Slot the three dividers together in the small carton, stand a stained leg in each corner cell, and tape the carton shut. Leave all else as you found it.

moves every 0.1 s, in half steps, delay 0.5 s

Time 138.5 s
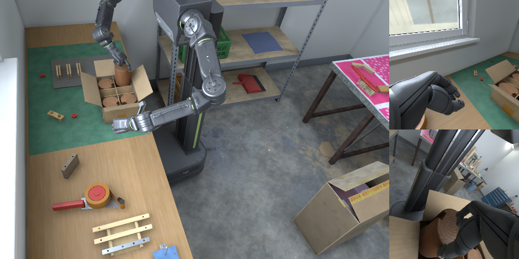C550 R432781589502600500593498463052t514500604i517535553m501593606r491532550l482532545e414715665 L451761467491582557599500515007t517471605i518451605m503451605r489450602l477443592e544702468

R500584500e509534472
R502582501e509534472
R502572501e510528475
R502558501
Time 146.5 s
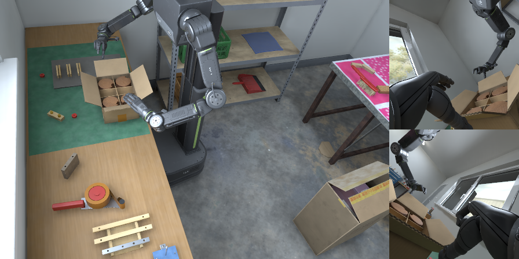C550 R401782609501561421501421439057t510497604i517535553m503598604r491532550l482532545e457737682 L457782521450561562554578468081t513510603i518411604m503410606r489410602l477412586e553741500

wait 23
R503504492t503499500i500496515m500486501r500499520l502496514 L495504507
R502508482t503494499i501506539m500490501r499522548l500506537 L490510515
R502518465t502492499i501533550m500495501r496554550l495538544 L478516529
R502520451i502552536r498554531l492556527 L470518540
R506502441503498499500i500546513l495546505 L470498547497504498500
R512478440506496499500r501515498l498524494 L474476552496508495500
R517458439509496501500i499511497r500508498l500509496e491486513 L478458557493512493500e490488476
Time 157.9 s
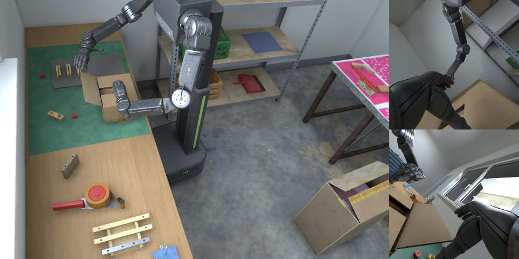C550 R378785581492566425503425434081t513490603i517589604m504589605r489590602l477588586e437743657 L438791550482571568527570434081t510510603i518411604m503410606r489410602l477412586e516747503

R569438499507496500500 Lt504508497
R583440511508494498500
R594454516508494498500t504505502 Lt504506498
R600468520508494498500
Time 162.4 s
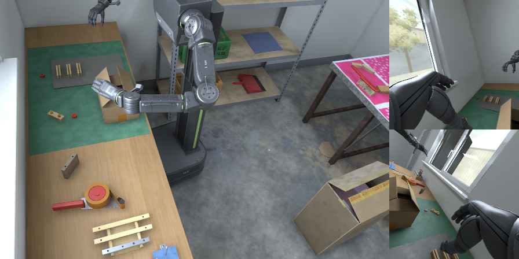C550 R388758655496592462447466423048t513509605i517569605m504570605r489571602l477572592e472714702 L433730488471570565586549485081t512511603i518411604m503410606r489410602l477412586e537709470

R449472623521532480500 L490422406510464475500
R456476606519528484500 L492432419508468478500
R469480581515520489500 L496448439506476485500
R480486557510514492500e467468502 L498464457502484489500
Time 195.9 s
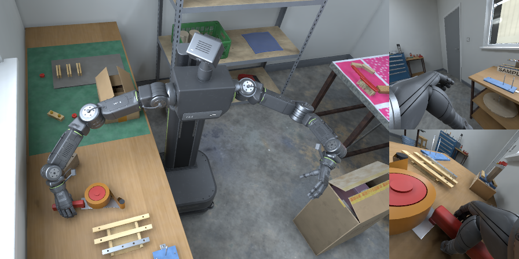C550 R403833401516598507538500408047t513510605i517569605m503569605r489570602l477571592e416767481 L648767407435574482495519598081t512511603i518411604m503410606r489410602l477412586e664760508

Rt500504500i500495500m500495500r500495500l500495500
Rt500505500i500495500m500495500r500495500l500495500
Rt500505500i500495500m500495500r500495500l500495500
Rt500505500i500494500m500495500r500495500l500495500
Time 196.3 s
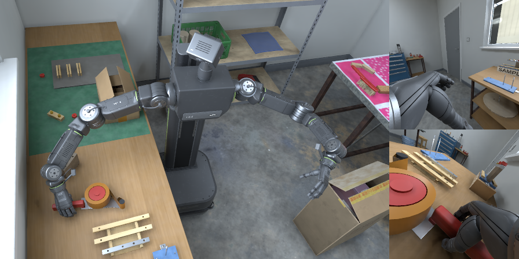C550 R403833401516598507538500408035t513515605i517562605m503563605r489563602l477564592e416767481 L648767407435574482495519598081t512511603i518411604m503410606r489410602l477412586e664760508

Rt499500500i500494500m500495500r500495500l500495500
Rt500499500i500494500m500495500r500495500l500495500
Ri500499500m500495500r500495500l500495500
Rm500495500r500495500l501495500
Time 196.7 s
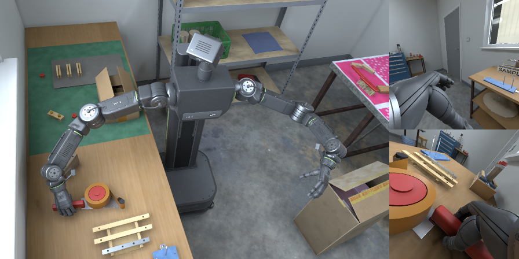C550 R403833401516598507538500408024t513519605i517556605m503557605r489557602l476558592e416767481 L648767407435574482495519598081t512511603i518411604m503410606r489410602l477412586e664760508

Rm500495500r500495500l501495500
Rm500495500r500495500l500495500
Rm500495500r500495500l500495500
Rm500497500l500497500
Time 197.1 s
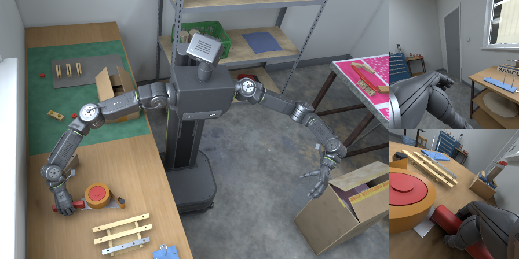C550 R403833401516598507538500408020t513519605i517551606m503551605r489550602l476551592e416767481 L648767407435574482495519598081t512511603i518411604m503410606r489410602l477412586e664760508

Rt501516496i500492497m500498498r500498500l500499500
Rt503531489i500485494m501495496r501498499
Rt504540481i499480491m501491495r501497498
Ri499480491r501496498l501498499
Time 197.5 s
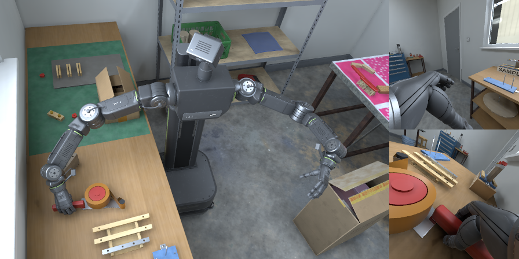C550 R403833401516598507538500408018t513519605i517552606m503547606r489545603l477546592e416767481 L648767407435574482495519598081t512511603i518411604m503410606r489410602l477412586e664760508

Rt503530485i497479491m500493497r500496498l503494498
Rt501516492i497480491l501497499
Rt502516492i499479490m500497499r500498499
Rt501513495i498481491m500499500
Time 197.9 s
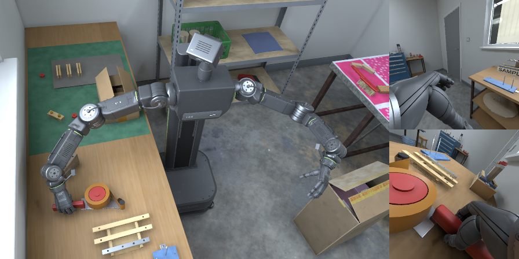C550 R403834401516598507538500408006t514528603i519549605m504543603r490543602l476546592e416767481 L648767407435574482495519598081t512511603i518411604m503410606r489410602l477412586e664760508

Rt501517492i498481490m500498499
Rt502519490i498480490
Rt502521489m500497498
Rm500497499
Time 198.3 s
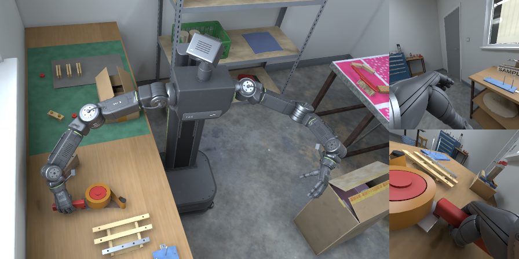C550 R403833401516598507538500408000t514538600i518546604m504537601r490539600l477543591e416767481 L648767407435574482495519598081t512511603i518411604m503410606r489410602l477412586e664760508

hold
R502496504
R501496506
hold
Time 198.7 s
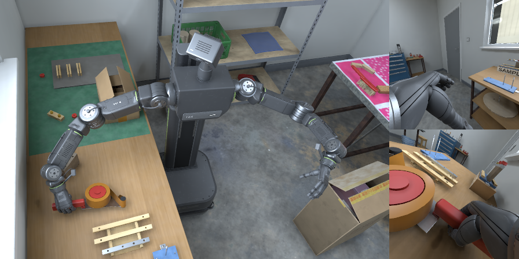C550 R403833401516598507538500408000t514537600i518544604m503536601r490538600l477542591e416767481 L648767407435574482495519598081t512511603i518411604m503410606r489410602l477412586e664760508

hold
hold
Rt502520490i498480490l502498499
hold
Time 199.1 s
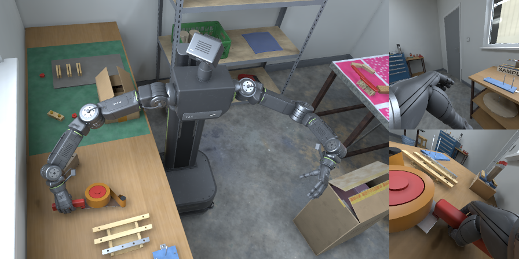C550 R403833401516598507538500408000t514537600i518544604m503535601r490538600l477542591e416767481 L648767407435574482495519598081t512511603i518411604m503410606r489410602l477412586e664760508

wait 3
Rt502520491i498479489l500499500
Rt500499499i499492496m501499497r501496496l503497497
Rt497477502m502491492r502487491l504494496
Rt497475502m501488490r502488491l504495497
Rt496476502i500494497m500490490r502489490
Rt498488500i500496498m500494492r501492491
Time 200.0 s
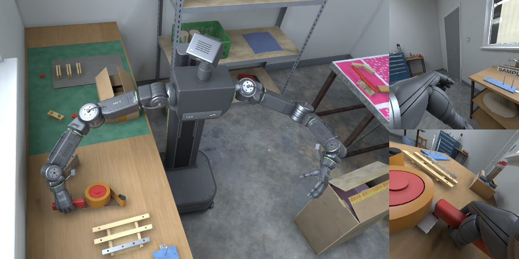C550 R403833401516598507538500408000t514536601i518544604m503535601r490538600l477542591e416767481 L648767407435574482495519598081t512511603i518411604m503410606r489410602l477412586e664760508

Rm499495492r501495492
Rt501502499m499494491r500496493
Rt502506499m499494490r501495492
Rt502508499i500500499m500494490r501494490
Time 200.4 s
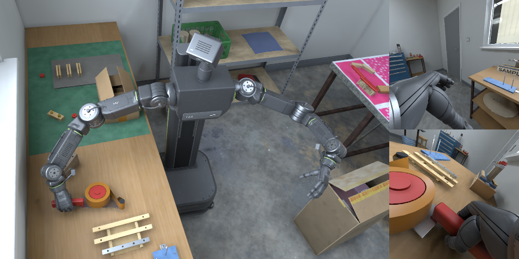C550 R403833401516598507538500408008t511510603i517536600m504525591r493524588l481536587e416767481 L648767407435574482495519598081t512511603i518411604m503410606r489410602l477412586e664760508

Rt502508499r501493488
Rt502508499r501493488
hold
hold
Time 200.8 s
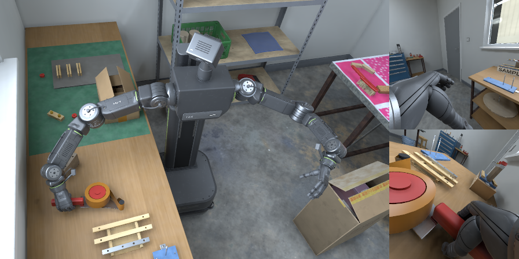C550 R403833401516598507538500408005t512511602i517534599m504523587r493521583l481536587e416767481 L648767407435574482495519598081t512511603i518411604m503410606r489410602l477412586e664760508

hold
hold
hold
hold
Rt498494503i500497496m501503498r500502498l502498497
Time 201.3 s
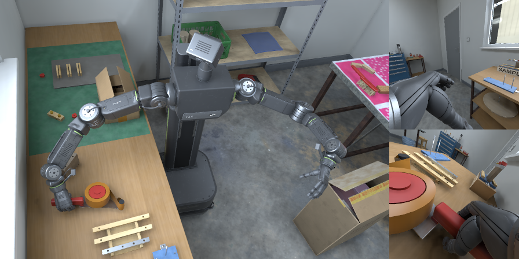C550 R403833401517598506538500408000t514517601i517535598m504522585r493520581l481536587e416767481 L648767407435574482495519598081t512511603i518411604m503410606r489410602l477412586e664760508

Rt497492504i500495495m501501497r500501497l505491493
Rt497495503i499495495l505491492
Rt498497502i499494494l504492492
Rt499503500i498493492m500499496r500499497l503496494
Rt499506499i497491491m500500497r500500497l503497495
Rt500509498i497490490l503497494
Rt500511496i498490489
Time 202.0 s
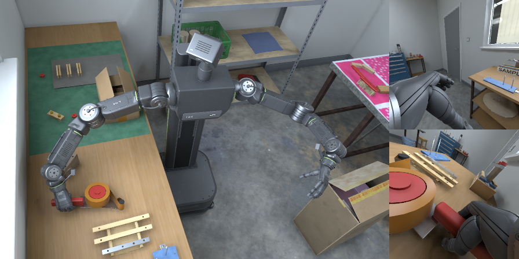C550 R403833401517598507538500408007t512509605i517532594m505525585r493523581l484529582e416767481 L648767407435574482495519598081t512511603i518411604m503410606r489410602l477412586e664760508

hold
Rt494503499m500500498l504496493
Rt492502500m500500497r500500497l504495492
Rt491506499m500500497
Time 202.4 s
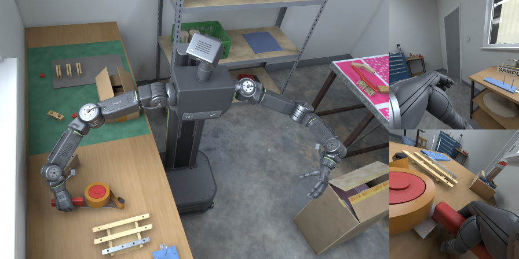C550 R403833401516598507538500408005t512510604i516530592m505526584r493523581l484526578e416767481 L648767407435574482495519598081t512511603i518411604m503410606r489410602l477412586e664760508

Rt493512497i498492492m501500497r500500497
Rt495511497m501500497r500500497
Rt497511498m500500497
hold
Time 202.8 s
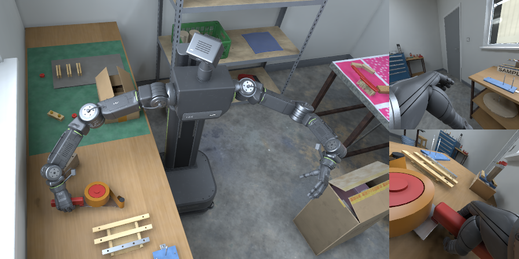C550 R403833401516598507538500407001t511514602i516529589m505526584r493524580l484526576e416767481 L648767407435574482495519598081t512511603i518411604m503410606r489410602l477412586e664760508

hold
hold
hold
hold
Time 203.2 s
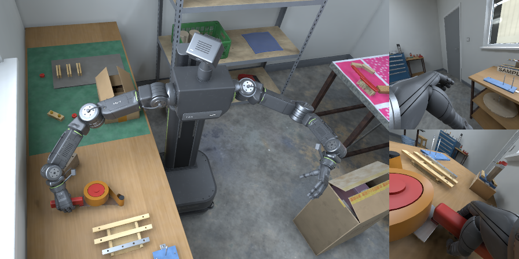C550 R403833401516598507538500408000t506517600i516529589m505528584r492526580l483526577e416767481 L648767407435574482495519598081t512511603i518411604m503410606r489410602l477412586e664760508

hold
hold
R502496501496500502500
R502496501493500503500
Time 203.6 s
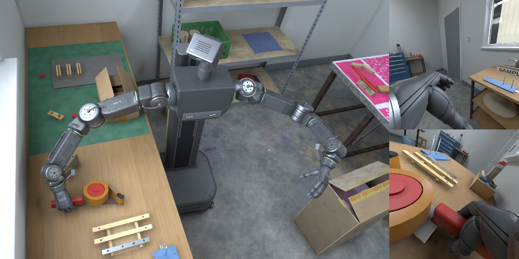C550 R403833401516598507538500408000t506519600i516529589m504528584r492526580l483526577e416767481 L648767407435574482495519598081t512511603i518411604m503410606r489410602l477412586e664760508

R500494500486500503500
R501494498478500504500
R501494496471500504500
R501496496465502508500
R499496494463502508500t491501498m500500497r500499497
R498496496460502509500t491505496r500500497e502532547
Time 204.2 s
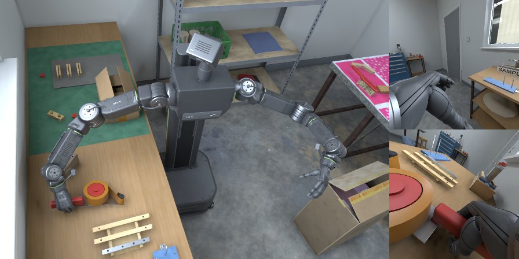C550 R403833401516599504538498408000t506519600i516529589m504528584r492526580l483527577e416766482 L648767407435574482495519598081t512511603i518411604m503410606r489410602l477412586e664760508

R496494495460502509500m500501499r500501498
R496494495460502509500t496506497m500501499
R498494496463502508500t498506497i499495494r500501499
R498494496468502507500t499505497i499495494
